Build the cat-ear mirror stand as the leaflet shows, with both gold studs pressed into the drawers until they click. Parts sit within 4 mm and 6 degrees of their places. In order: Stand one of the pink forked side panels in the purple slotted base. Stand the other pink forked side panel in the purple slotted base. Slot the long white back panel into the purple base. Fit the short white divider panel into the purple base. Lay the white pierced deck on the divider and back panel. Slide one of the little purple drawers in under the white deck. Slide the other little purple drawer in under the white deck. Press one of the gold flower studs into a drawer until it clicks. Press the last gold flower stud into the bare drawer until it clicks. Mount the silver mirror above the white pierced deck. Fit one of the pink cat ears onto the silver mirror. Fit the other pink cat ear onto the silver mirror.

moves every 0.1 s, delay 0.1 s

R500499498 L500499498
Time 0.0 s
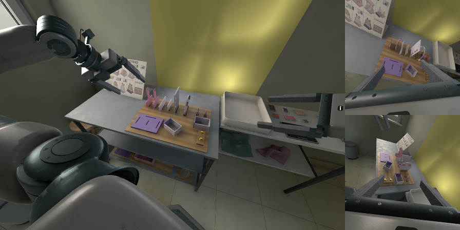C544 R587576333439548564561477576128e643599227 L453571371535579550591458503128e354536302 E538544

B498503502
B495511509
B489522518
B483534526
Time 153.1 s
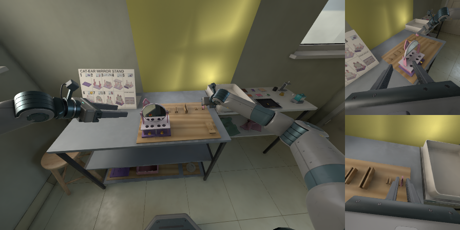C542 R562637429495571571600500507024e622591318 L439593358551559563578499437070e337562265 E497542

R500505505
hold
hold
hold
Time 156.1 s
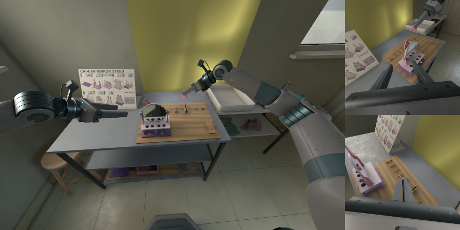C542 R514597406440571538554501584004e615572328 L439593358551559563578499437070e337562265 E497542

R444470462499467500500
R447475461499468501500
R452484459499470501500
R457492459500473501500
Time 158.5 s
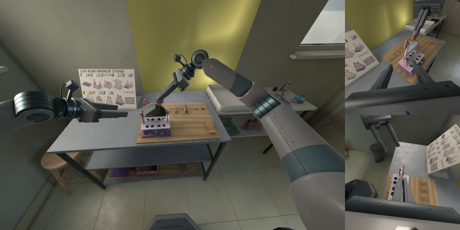C542 R483591380429570493492502600004e595573337 L439593358551559563578499437070e338562265 E497542

R501505499
R501506499
R501506499
R501506499
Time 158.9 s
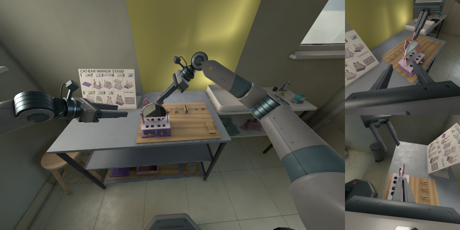C542 R483593380429570493492502600004e595574337 L439593358551559563578499437070e338562265 E497542

R501505499
hold
hold
R502500498500500500520
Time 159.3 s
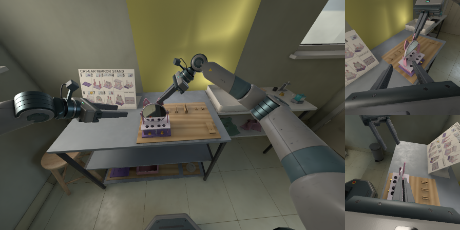C542 R483594380429570493492502600004e596575337 L439593358551559563578499437070e338562265 E497542

hold
R501500499
hold
hold
hold
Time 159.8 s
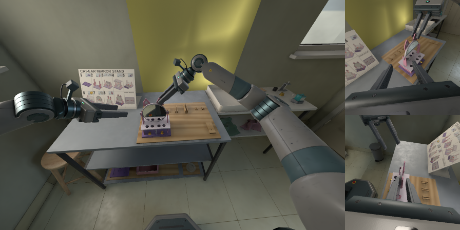C542 R483594380429570493492502600024e596575337 L439593358551559563578499437070e338562265 E497542

R510490500
R520481500500501500540
R534472499500504501540
R545469495500509501540
R554476488501518502514e561490472
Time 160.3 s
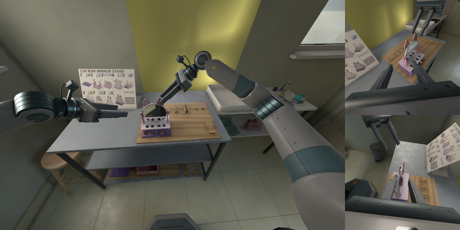C542 R489589380429570494494502600065e602572335 L439593358551559563578499437070e338562265 E497542

R558486480502527503500
R560496473502533504500
R558500470502535505500
R550501472502531505500
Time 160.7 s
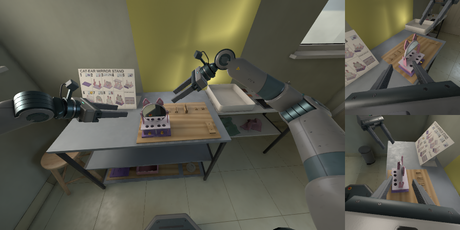C542 R507584374429568517523500597070e626570321 L439592358551559563578499437070e337562265 E497542

R539501477501525504500
R527501484500517503500
R517500490500511502500
R510500494
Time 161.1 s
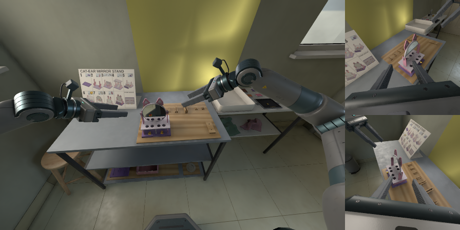C542 R519585368433564537548500588070e637570310 L439592359551559563578499437070e337562266 E497542

hold
hold
hold
hold
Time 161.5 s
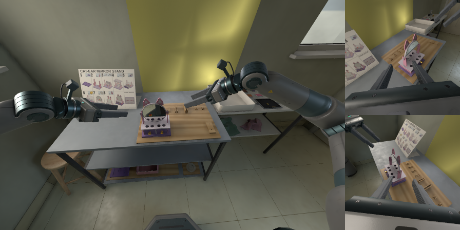C542 R520585367434564539551500586070e639570309 L439592359551559563578499437070e337562266 E497542

hold
hold
hold
hold
